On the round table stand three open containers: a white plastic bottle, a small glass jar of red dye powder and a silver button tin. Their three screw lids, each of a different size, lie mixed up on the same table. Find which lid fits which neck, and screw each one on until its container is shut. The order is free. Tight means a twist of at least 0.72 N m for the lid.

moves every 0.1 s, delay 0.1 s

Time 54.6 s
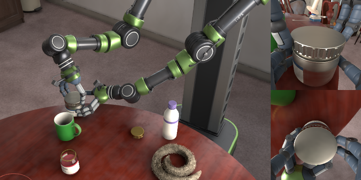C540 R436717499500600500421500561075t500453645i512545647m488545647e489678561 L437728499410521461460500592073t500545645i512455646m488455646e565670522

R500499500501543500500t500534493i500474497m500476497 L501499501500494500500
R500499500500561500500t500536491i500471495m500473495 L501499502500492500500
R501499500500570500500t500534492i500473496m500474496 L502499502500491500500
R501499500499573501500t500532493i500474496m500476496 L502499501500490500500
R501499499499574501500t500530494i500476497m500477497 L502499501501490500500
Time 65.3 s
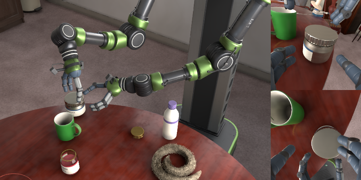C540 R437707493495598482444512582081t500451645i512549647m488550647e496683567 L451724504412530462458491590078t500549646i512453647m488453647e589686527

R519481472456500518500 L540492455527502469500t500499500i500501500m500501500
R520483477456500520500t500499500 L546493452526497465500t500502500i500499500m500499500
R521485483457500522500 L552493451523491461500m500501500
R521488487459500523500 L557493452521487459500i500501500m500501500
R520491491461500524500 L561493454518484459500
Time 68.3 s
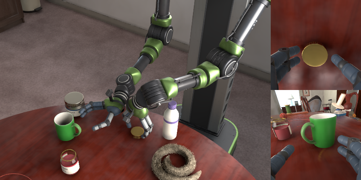C540 R454724472419514443442500582084t500449645i512550647m488550647e530693591 L501730466500600500420500560059t500538645i512463646m488463646e585678506

Lt500494500i500510500m500510500
Li500505500m500505500
Lt500495500i500505500m500505500
Lt500498500i500501500m500501500
Lt500493499i500505499m500505499
Lt500488497i500509498m500509498
Lt500487497i500511498m500511498
Lt500487497i500512498m500512498
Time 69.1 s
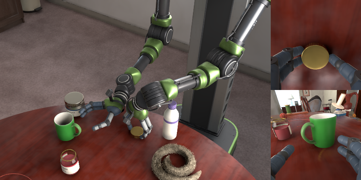C540 R454724472419514443442500582084t500449645i512550647m488550647e530693591 L501732466500600500420500560046t500532645i512469647m488469647e585679506

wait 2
L501496500
L501493500
L501486500500499500500
L500479499500497500500
R502499500 L498469497499492500500
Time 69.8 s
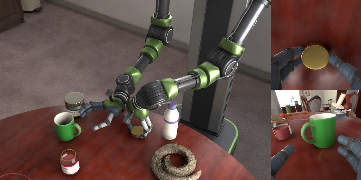C540 R454724472419514443442500582084t500449645i512550647m488550647e530693591 L501731466500600500420500560045t500532645i512470647m488470647e585679506

R504499497499499499500 L495462494499485499500
R510498491499498498500 L492455490500475499500
R517497482498497497500 L490451486500467499500
R524496469496495495500 L488448484500460500500
R527495456495493492500 L487447482499456500500
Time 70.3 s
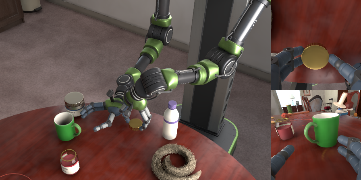C540 R456724470420514442441501581084t500449645i512550647m488550647e530693591 L499717463501600500409501541045t500532645i512470647m488470647e583677505

R523495444493492491500 L487449483499456501500
R515495436493492490500 L488454484500459501500
R502498433495494492500 L490462487500467501500
R490499434497497495500 L493471491500475501500
R482501442501501500500 L496481494500484500500
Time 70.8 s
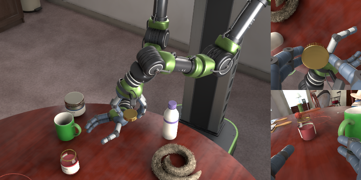C540 R463722450427518434435514575084t500449645i512550647m488550647e524692577 L494698456501600500401501487045t500532645i512470647m488470647e578674504

R479502452504505505500
R482502467507508509500
R487503480508509510500 L501498501499499500500
R494502492507507509500
R498502498505505507500
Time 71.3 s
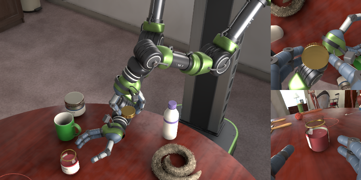C540 R456723432423516439439508579084t500449645i512550647m488550647e517685556 L493694454501600501404501474045t500532645i512470647m488470647e576672503

R501501501
hold
R501499501501500501500
hold
hold
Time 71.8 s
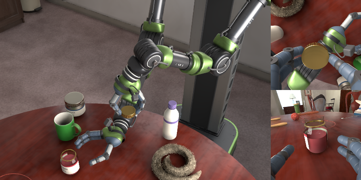C540 R455724431419514443442501582084t500449645i512550647m488550647e517684553 L493694455500600500404500474045t500532645i512470647m488470647e576672503

hold
hold
R492499496
R484500491
R476501485
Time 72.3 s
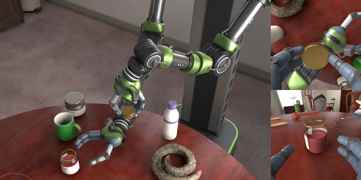C540 R455724431419514443442500581084t500449645i512550647m488550647e517684553 L493694455500600500404500474045t500532645i512470647m488470647e576672503

R474503482t500504500i500496500m500496500
R475503483t500505500m500495500
R478502486t500505500i500495500
R484501490t500505500i500495500m500495500
R490500494t500509500i500491500m500491500
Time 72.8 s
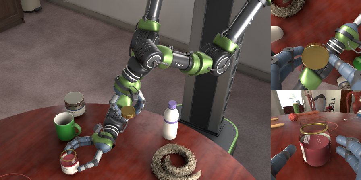C540 R446726425419514442442500581076t500453645i512546647m488546647e509675541 L493694455500600500404500474045t500532645i512470647m488470647e576672503

R495499497t500512500i500488500m500488500
Rt500512500i500488500m500488500
Rt500503500i500498500m500498500
Rt500512497i500492498m500492498
Rt500525493i500482496m500482496 L501499500
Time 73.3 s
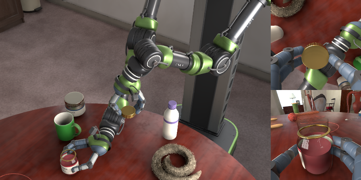C540 R443726423419514443442500581056t500463646i512536647m488536647e506670536 L493694455500600500404500474045t500532645i512470647m488470647e576672503

Rt500533488i500474493m500475493
Rm500475494
Rt500533489i500471493m500472493
Rt500532489m500471493
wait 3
R501497502
R500497503
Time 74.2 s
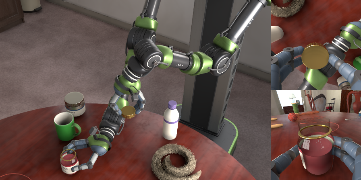C540 R443726423419514443442500581053t500466644i512536646m488536646e506670536 L493694454500600500404500474045t500532645i512470647m488470647e576672503

hold
hold
hold
hold
R502495501
R502493501
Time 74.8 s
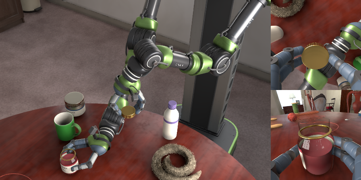C540 R442726423419514443442500581053t500466644i512536646m488536646e506671537 L493694454501600500404500474045t500532645i512470647m488470647e576672503

R504489502
R506487505500499500500
R512484512500497500500
R519483520499495500500
R528485530499493501500
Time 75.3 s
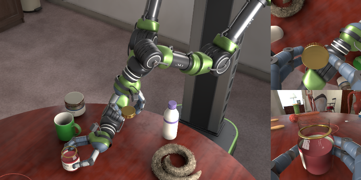C540 R445723424421515441440500580053t500466644i512536646m488536646e509675542 L493694454501600500404500474045t500532645i512470647m488470647e576672503

R535488538499491501500
R541492544500489501500
R544494547500488500500
R545496549500488500500
R543498550500488500500
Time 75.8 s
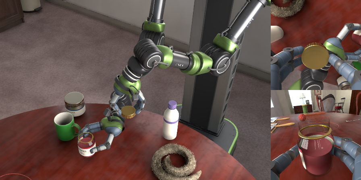C540 R458719439429514431431500572053t500466644i512536646m488536646e518688564 L493694455501600500404500474045t500532645i512470647m488470647e576672503

R540500552500489501500
R535501552500490501500
R528503549500492501500
R521505543500494501500 L499500502
R514508532 L494502505
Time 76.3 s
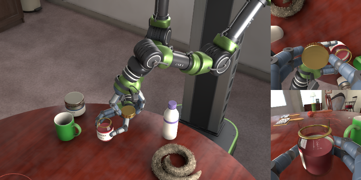C540 R472720458439514422422500562053t500466644i512536646m488536646e528693587 L493694455501600500404500474045t500532645i512470647m488470647e576672503

R509510521499498500500 L486504509
R505511512 L474508516
R502510506 L464511522500500501500
R501508503500500500500 L459514526
R501505501 L460514525
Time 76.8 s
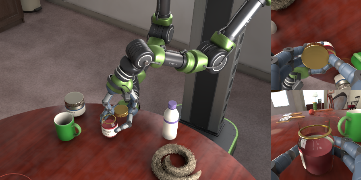C540 R475724464441514421420500560053t500466644i512536646m488536646e531693594 L486696458501600500404501474045t500532645i512470647m488470647e572670505

L468513521
L478510516
L488506510
hold
L499500502
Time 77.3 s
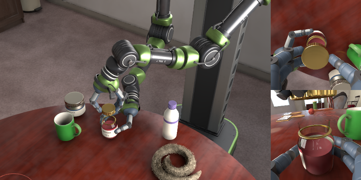C540 R475726465441514421420500560053t500466644i512536646m488536646e531693594 L474701466500600500404500474045t500532645i512470647m488470647e566666507

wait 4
R501499500
R501500499
hold
hold
hold
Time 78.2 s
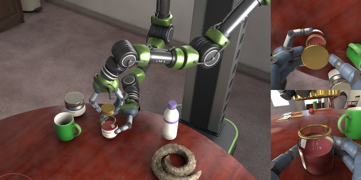C540 R475726464441514421420500560053t500466644i512536646m488536646e531693594 L473701466500600500404500474045t500532645i512470647m488470647e566666507

hold
L502501499
L502504497500499500500
L503509494
L503513493500498500500
L503514495
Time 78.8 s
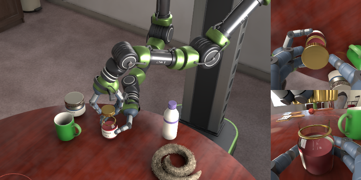C540 R475726464441514421420500560053t500466644i512536646m488536646e531693593 L474702465500600500404500473045t500532645i512470647m488470647e566666507

L502513497
Rt500531490i500471492m500471492 L502513499
L501512500
L501512501
R501498501500499500500 L501511501500503500500
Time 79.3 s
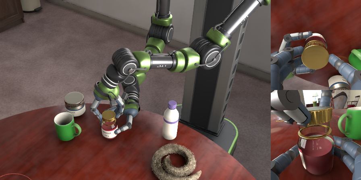C540 R475726464441514421420500560053t500466644i512536646m488536646e531693593 L474708464500600500404500472045t500532645i512470647m488470647e567667507

R501498501500495500500 L502508501500520500500
R501498502500491500500 L502505500500540500500
R500499502500487500500 L502501500500557500500
R500498502500485501500 L501501500500565501500
R499498502500484500500 L501501500501569501500
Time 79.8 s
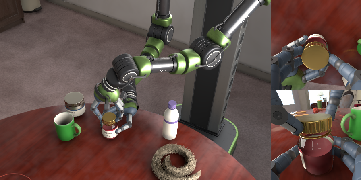C540 R475726464448514416415500552053t500466644i512536646m488536646e531693593 L474711464501600500401501511045t500532645i512470647m488470647e567666505

R499498502500485500500 L500501500501569501500
R499498502500486500500 L501501500501565501500
R499498502500487500500 L501501500501560501500
R500499502500489500500 L501501501501550501500
L502500501501534500500
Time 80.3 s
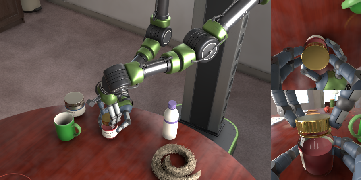C540 R475726465465514407406500535053t500466644i512536646m488536646e528693589 L474711464500600499443501582045t500532645i512470647m488470647e559652496

hold
hold
hold
hold
hold
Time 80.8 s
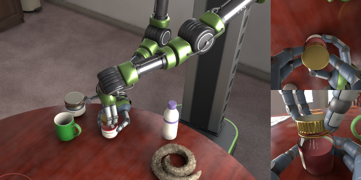C540 R475726465470514406405500531053t500466644i512536646m488536646e527693588 L474711464500600500462500593045t500532645i512470647m488470647e553640492

Lt500492499i500507499m500507499
L502500500500499500500t500499500i500501500m500501500
Lt500501500i500499500m500499500
L502501500500497500500t500502500i500497500m500497500
R502498500500502501500 L502500500499484500500t500503500i500496500m500496500
R502498500499505501500 L502499500499468500500t500506500i500493500m500493500
R502498500499508501500 L502499501499452500500t500507500i500494500
